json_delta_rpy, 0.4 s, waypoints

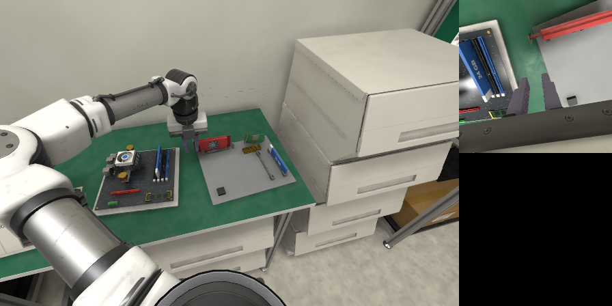R 755 62 100, 0 1 -100, 9 -100 -1, 21. Base. Camera 250 -8 596, 69 -7 -72, -10 -99 0

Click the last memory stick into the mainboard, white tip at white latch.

{"arm": {"position": {"x": -9.0, "y": -151.6, "z": -2.4}, "rotation": {"roll": -0.2, "pitch": 0.1, "yaw": 3.7}}}
